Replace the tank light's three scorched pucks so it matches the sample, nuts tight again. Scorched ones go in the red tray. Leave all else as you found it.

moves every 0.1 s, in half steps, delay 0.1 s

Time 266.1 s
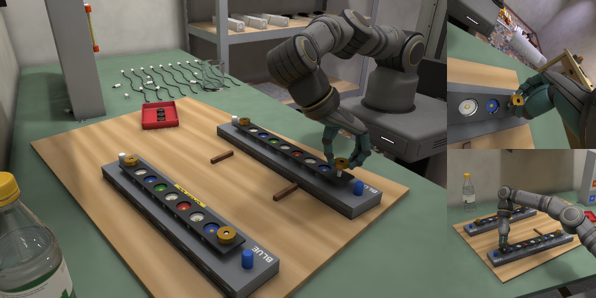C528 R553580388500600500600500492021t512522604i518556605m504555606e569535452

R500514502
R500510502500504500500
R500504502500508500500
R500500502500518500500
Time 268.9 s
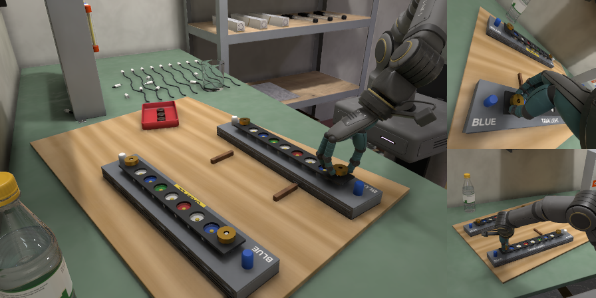C528 R553583387501600499400501506021t512521605i518555605m503554606e616502449

R498500500502620502500
R498500500502620500500
R500500500502612500500
R502500502502576498500
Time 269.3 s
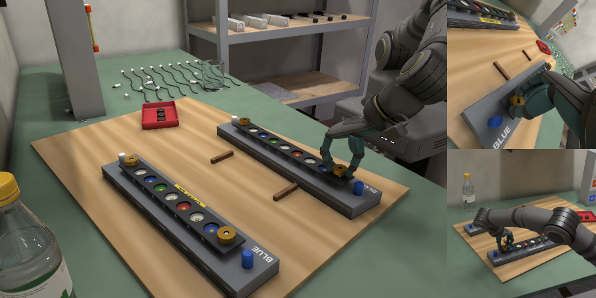C528 R552583387499600499432500573021t512521605i518555605m503554606e612518436

R502500502502536498500
hold
hold
hold
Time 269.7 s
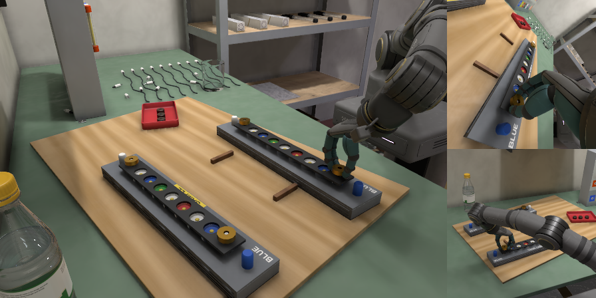C528 R552583387500600500460500592021t512521605i518555605m503554606e605527432

R502498500500498500500t501507499i500497500m500497499
R500498500500494500500t499500500i500499500m500500501
R500498500500482500500t500499500i500501500m500501500
R500500500500466500500t500498500m500502500
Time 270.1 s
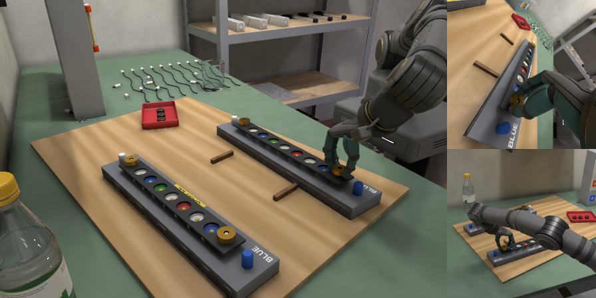C528 R553583387500600500459500591022t512521605i518556605m503555606e605527432

R500498500500434500500t500498499i500502499m500502499
R498498500500402500500t500497500i500502500m500503500
R500498500500380500500t500496500i500506500m500507499
R500498502500372500500t500498500i500504500m500505499
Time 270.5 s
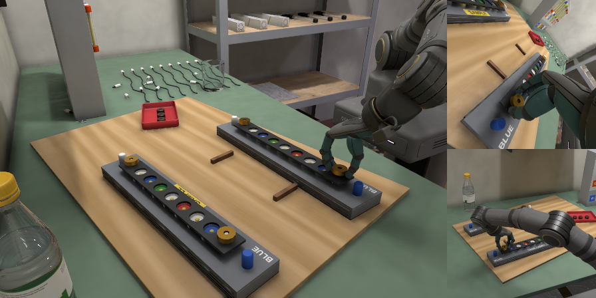C528 R552583387500600500429500571027t512518604i518558605m503558606e612517436

R502500500500370500500i500502500
R502500500498370500500
R502500500498374500500
R500500502498382500500m501499500
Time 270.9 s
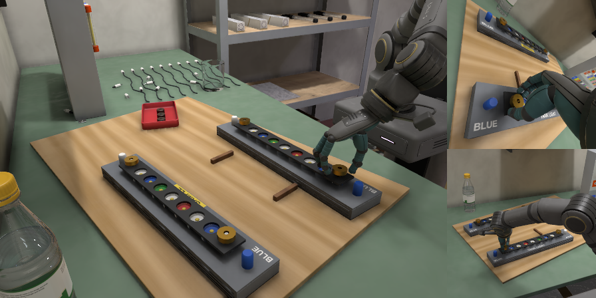C528 R553583387500600501400500498033t512516604i518562605m503563605e616501450

R500500502498394500500
R498500502498408500500
R498498502500418500500
R496498500500424500500
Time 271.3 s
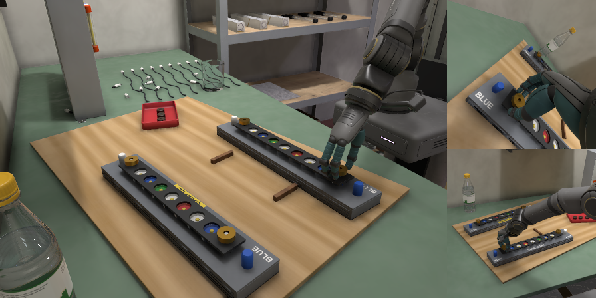C528 R554584387500600500425500434033t512516604i518561605m504562605e608495462

R498498500500428498500
R498498500498428498500
R498500500498428496500
R498498500498424496500
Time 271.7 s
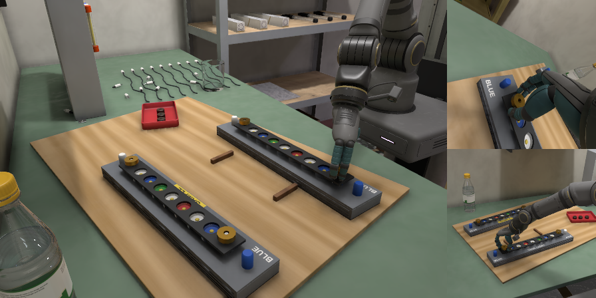C528 R554584387499600501463501407033t512516604i518561605m504562605e594496471

R498498500500416496500
R498496502500406496500
R496496502500392498500
R496498502498380498500
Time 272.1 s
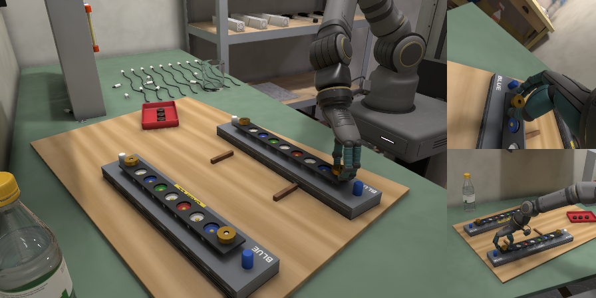C528 R554583387499600501513501401033t512516604i518561605m504562605e577504477

R498500502498372498500
R498500502500370498500
R500500504502372500500
R500500504502380500500
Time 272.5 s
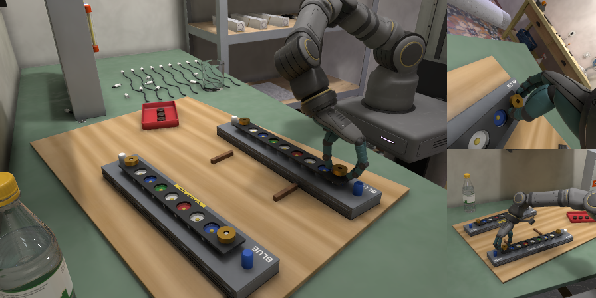C528 R553583387500600499579500439033t512516604i518561605m504562605e565522470

R500500504502414500500
R502500502
hold
hold
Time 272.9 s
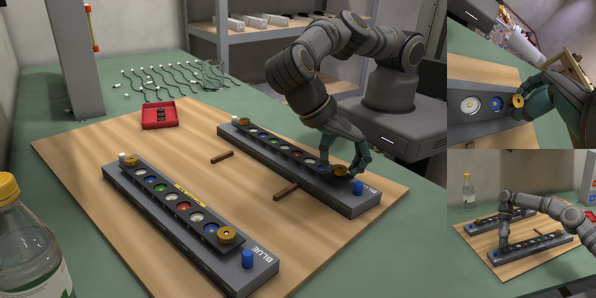C528 R553583387501600500600499491033t512516604i518561605m504562605e568536453

R500498502500500500500
hold
Rt501502500i500499500m500499500
R498498500500504500500t501505500i500496500m500496500
R498498500500508500500
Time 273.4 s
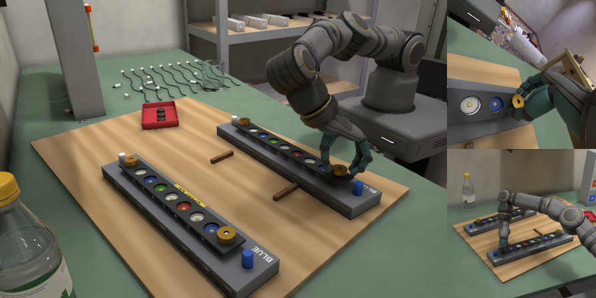C528 R553583387500600500600500492031t512517604i518561605m504561605e569536452

R498500502500518500500t500505500i500496500m500496500
R500500502500528500500t500499500i500496500m500496500
R500498502500552500500i500496500m500496500
R502498500500576500500i500501500m500496500
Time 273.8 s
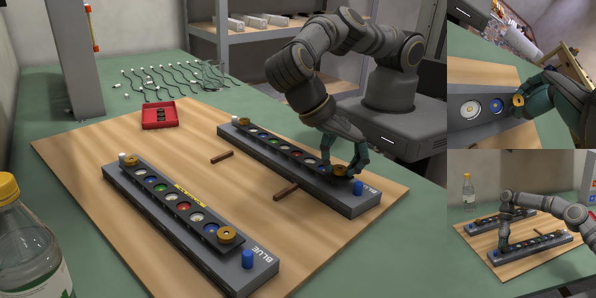C528 R553583387500600500598500479025t512519605i518557605m504556605e567533456

R500498502498600500500t501502500i499500500m499501500e486426603
R500498500498614500500t501507499i500497499m499500500
R500500502498620500500t501512498i500493499m500498499
R500500500500620500500t501513497i500492498m500495498
